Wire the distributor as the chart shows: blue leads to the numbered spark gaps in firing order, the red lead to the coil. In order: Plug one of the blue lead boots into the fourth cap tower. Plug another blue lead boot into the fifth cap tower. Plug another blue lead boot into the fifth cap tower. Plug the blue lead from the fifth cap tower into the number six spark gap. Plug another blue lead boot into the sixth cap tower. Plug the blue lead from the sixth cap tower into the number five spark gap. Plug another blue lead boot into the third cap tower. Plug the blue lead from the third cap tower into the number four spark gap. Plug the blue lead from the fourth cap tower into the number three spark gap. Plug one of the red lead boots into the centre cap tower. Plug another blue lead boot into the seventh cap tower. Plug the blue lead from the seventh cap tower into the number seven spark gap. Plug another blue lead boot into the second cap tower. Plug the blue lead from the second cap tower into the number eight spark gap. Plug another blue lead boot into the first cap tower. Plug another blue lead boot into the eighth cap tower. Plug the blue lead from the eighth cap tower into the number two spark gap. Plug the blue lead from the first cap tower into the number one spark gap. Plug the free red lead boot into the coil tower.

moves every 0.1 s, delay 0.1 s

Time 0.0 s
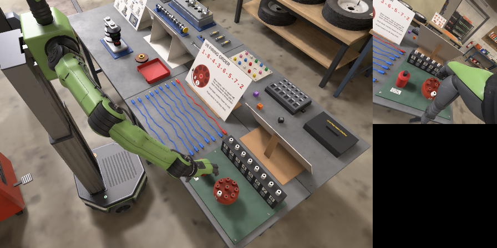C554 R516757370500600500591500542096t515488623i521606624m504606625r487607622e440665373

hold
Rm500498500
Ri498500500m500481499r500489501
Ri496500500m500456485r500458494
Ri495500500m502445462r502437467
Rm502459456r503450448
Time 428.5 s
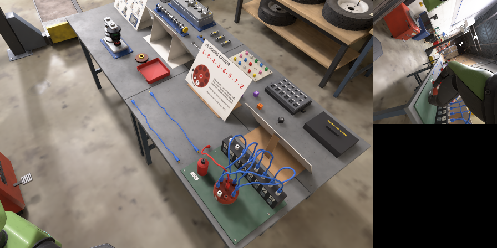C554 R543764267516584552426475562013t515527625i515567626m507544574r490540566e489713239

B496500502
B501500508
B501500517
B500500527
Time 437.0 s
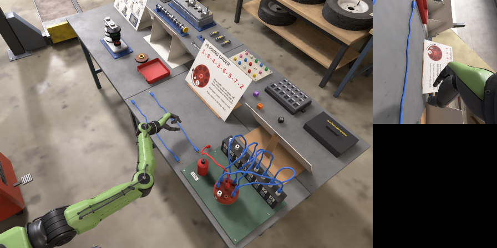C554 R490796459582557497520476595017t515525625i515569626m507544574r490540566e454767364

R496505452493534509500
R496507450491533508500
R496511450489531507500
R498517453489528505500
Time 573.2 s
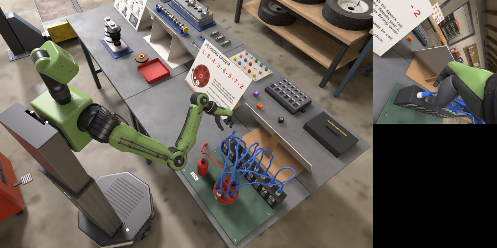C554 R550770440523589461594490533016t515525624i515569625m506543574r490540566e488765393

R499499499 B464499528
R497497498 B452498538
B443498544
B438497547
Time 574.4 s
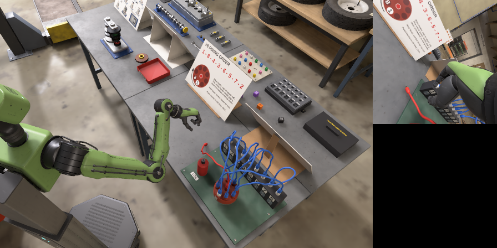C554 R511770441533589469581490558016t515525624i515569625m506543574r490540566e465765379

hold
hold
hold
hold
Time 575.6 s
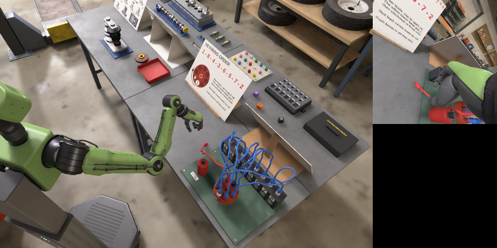C554 R512779442501597476599503516016t515525624i515569625m506543574r490540566e464764386

R524523496509533506500
R525524495508533504500
R525526494508533503500
R523531493508532501500
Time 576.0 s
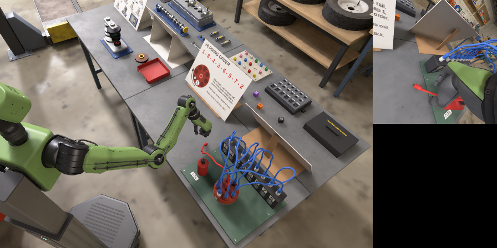C554 R521789441484598492594513469016t515525624i515569625m506543574r490540566e465759393

R519535494507528500500
R511536497505517499500
R503532499503507498500
R499520500
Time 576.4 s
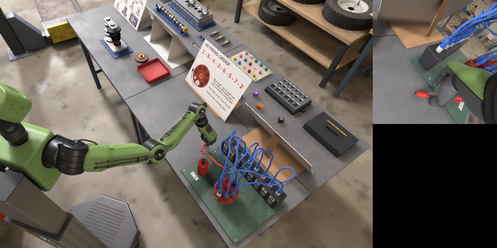C554 R528803440483598507579518441016t515525624i515569625m506543574r490540566e465756397

hold
hold
hold
hold
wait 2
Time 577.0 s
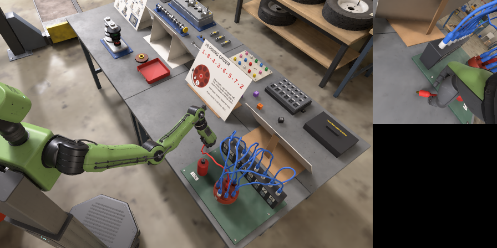C554 R528806440484598507579517441016t515525624i515569625m506543574r490540566e464758397

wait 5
R500505502501501500500
R500512503502502500500
R499517505503503500500
R499518505503503499500
R499516505503502499500
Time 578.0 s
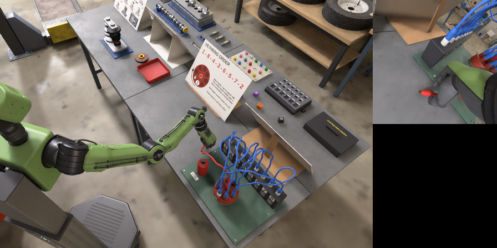C554 R528811441484598510577519439016t515525624i515569625m506543574r490540566e463758398

R500513504502502500500
R500507502
hold
R500500500500500499500
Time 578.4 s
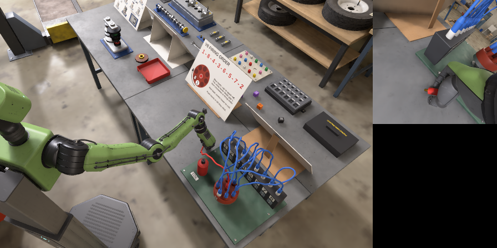C554 R528816443485598513576520438016t515525624i515569625m506543574r490540566e462758399

Ri500499500
Rt500505499i500494499m500500499r500500499
Rt500501500i500499500m500501500r500501500
Rt501510498i501490498m500500499r500500499
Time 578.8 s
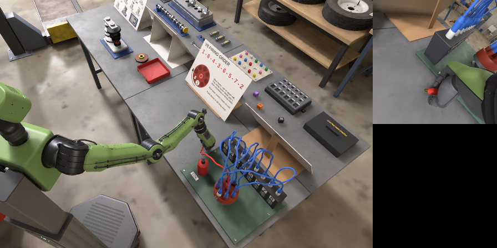C554 R528816443486598514576520438012t515527624i515566625m506543574r490540566e462759399

Rt500501500i500498500m500500501r500500501
Rt500502501i500497501
Rt500499500i500501500
Rt502517495i503483494m500500498r500500498
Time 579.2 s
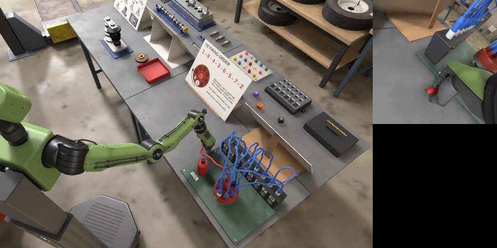C554 R528816443486598514576520438008t515530624i516563625m506543574r490540566e462759399

Rt504533485i506468484m500500497r500500497
Rt500503500i500498500m499500500r500500499
Rt501518494i502483494m500500499r500500499
Rt504533484i506470484m500500497r500500497
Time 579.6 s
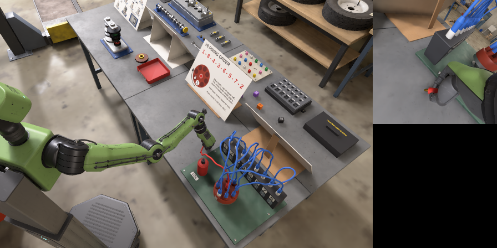C554 R528816443486598514576520438003t516533623i516559624m506543572r490540564e462759399

Rt505538480i508464479
Rt505538480i508464479m500500497r500500497
Rm500500497r500500497
Rt505538480m500500497
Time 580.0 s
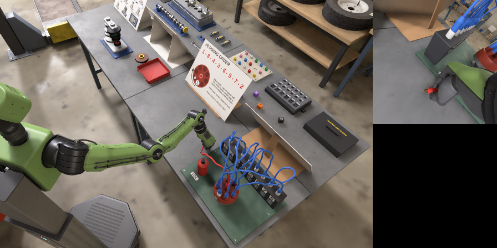C554 R528816443486598514576520438002t515535623i516559624m506544569r490540561e462759399

Ri508463479m500500497r500501497
hold
R500491499499499501500m500500497r500501498
R499477497497499502500
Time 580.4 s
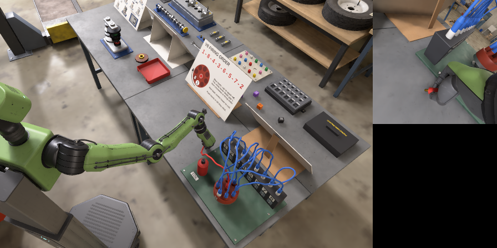C554 R528816443485598513576520438002t515535623i516560625m506544566r490541558e463758399

R501459495496496502500
R503447492495491500500i508462478m500501498r500501499
R505439488494487497500
R505438484493483495500
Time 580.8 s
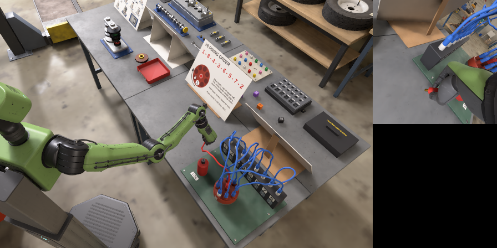C554 R528801441484598507580517442002t515535623i516560625m507544563r490542557e465756397

R503443479491479493500
R499453475487476491500
R495464473484475491500
R493475473482475492500
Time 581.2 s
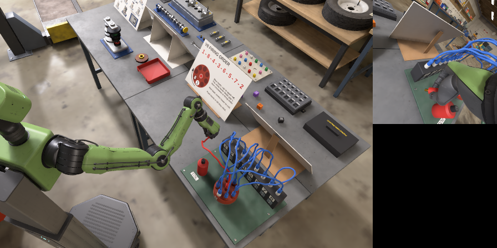C554 R530778432494599491594502466002t515535623i516560625m507545562r490542556e470755386

R492483474480476493500
R490489475478477494500
R489494475477478495500
R488498475475479496500
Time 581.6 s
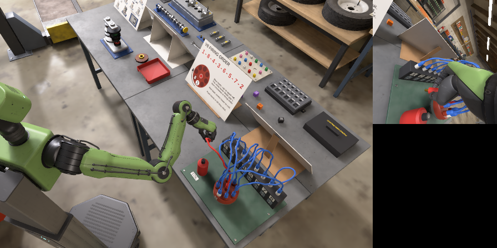C554 R527769420514592464599486503002t515535623i516560625m507545562r490542556e473755371

R488503474475481498500
R487509473475485500500
R489517479481489501500
R494525489490492501500
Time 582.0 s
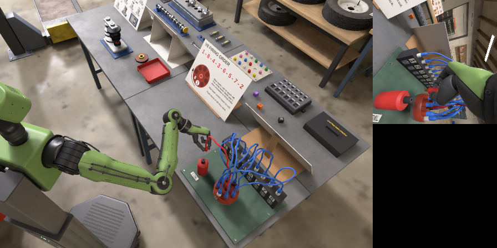C554 R523770408530574440593489534002t515535623i516560625m507545562r490542556e474754357

R498523497497495501500
R499513500
hold
hold
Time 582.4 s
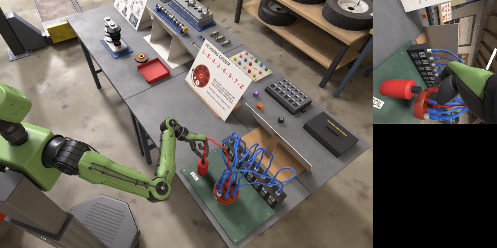C554 R522777404535569436590494543002t515535623i516560625m507545562r490542556e472754352

hold
hold
hold
hold
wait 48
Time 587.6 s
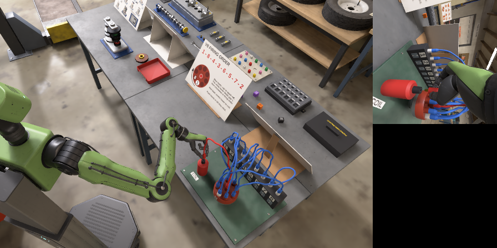C554 R521777404535569436590494543002t515535623i516560625m507545562r490542556e472755352

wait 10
R500501500
R500502500500499500500
R499504500
R499504500500499500500
R499505500500499500500
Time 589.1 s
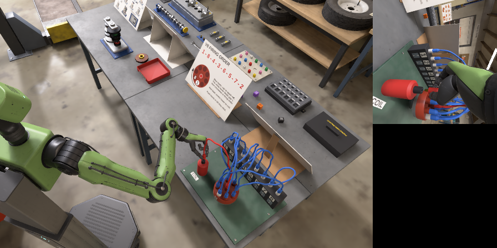C554 R521779404535569437590494543002t515535623i516560625m507545562r490542556e472755352

R500504500500499500500
R500504500500499500500
R500504500500499500500
R499503500500499500500
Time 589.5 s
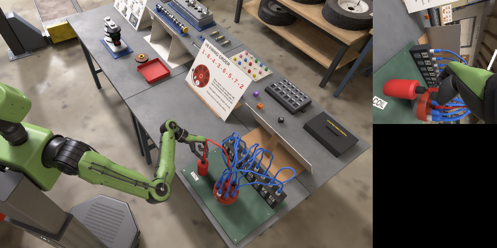C554 R521780404536569437589494545002t515535623i516560625m507545562r490542556e472755351

R498502500
R499502500
R499502500
hold
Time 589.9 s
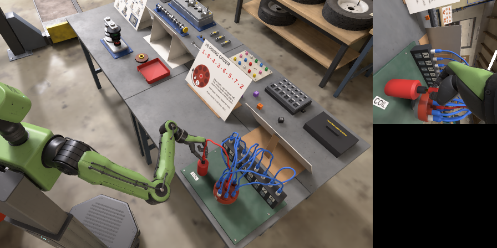C554 R521781404537569438589494545002t515535623i516560625m507545562r490542556e472755350

hold
hold
R499502499
hold
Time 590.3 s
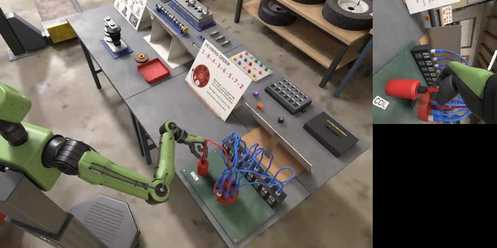C554 R521781404537569438589494545002t515536623i516560625m507545562r490542556e471755350

R499503499500499500500
R499504499
R499505499
R499505499
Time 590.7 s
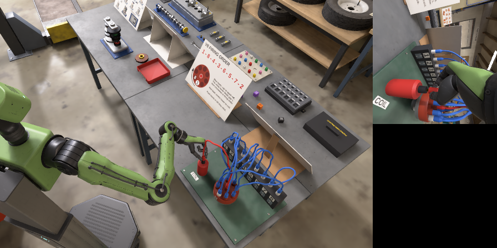C554 R521782404538569438588493546002t515536623i516561625m507545562r490542556e471755349

hold
hold
hold
R499505499499499501500
R499507499499498501500
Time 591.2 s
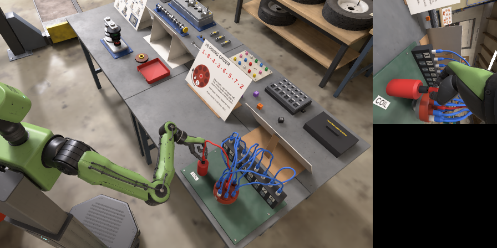C554 R521782404538569438588493546002t515536623i516561625m507545562r490542556e471755349

R498509498500498500500
R498511497500498500500i509460477r500501500
R497512497500498501500
R498512497
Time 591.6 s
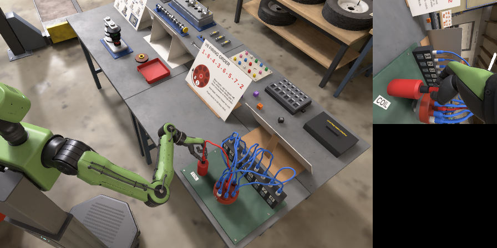C554 R520784404540569439587493549001t514538622i515563625m507545562r490543556e471755347

R498510497
R497510497
hold
R498509498499500502500
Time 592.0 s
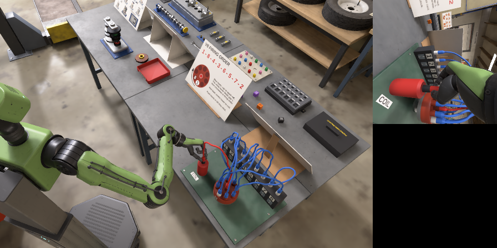C554 R520785403541569440586492550000t513541621i515566625m507545562r490543556e471754346

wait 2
R499509498
Rt507530484i509457479
R501505500500500501500t505520491i507464485m500500503r500499502
R503501502500499500500t503501499i503483495m500498507r500499505
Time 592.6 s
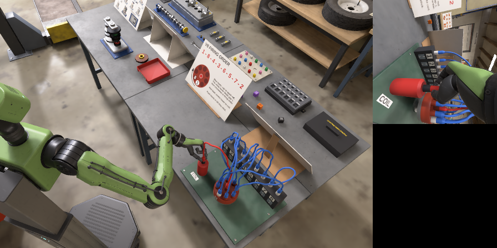C554 R520785403541568440586493551000t513542621i515567626m507545562r490543556e471755346

R504501502t502487502i501499499m500499506r500497507
R503501502t501487502i500502500m500500508r500498508
Rt501488502r500499507
R500498503500499500500t500494501i499502501m500500505r500500505
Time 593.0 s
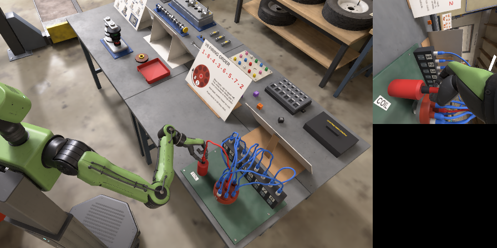C554 R521785404542568440585492551008t515531624i515565625m507543569r490540563e471754347

R496488508500498500500t500499500r500500504
R490476516500496500500r500500502
R480469525502494502500r500500499
R473469532503492504500t500501500r500500497
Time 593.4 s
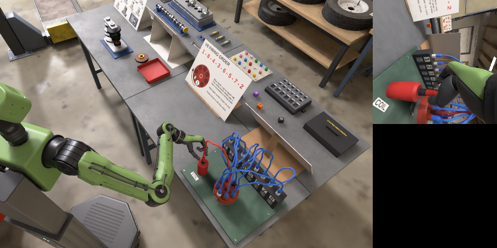C554 R519780407544569442584493554014t515526624i515567626m507543574r490540569e472755349

R469476536505491507500
R468485537506492509500t500497500i500503499
R472491532506493509500t500493500i500506499
R479494525505495507500i500506500
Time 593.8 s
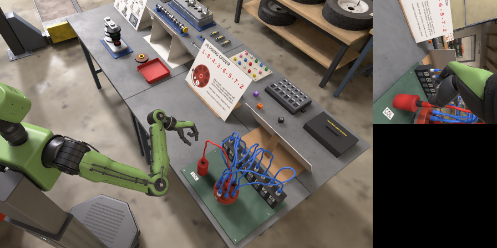C554 R505770424543578453577496564016t515525624i515569625m507543574r490540566e467764366

R488497514
R496499505501499501500t500499500
hold
hold
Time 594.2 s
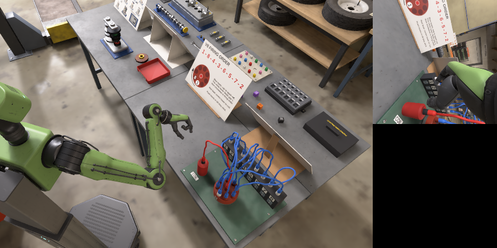C554 R501769429541581458574498567023t515520624i515574626m507543574r490540566e465766370

hold
hold
hold
hold
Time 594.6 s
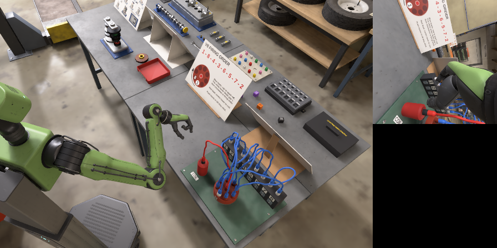C554 R501769429541581458574498567023t515520624i515574626m507543574r490540566e465766370

hold
hold
hold
hold
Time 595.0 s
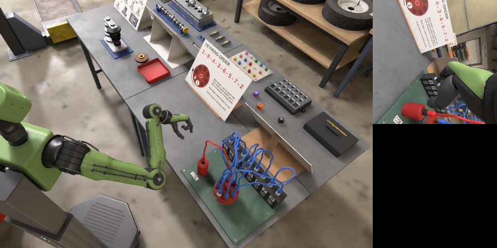C554 R501769429541581458574498567023t515520624i515574626m507543574r490540566e465766370

done
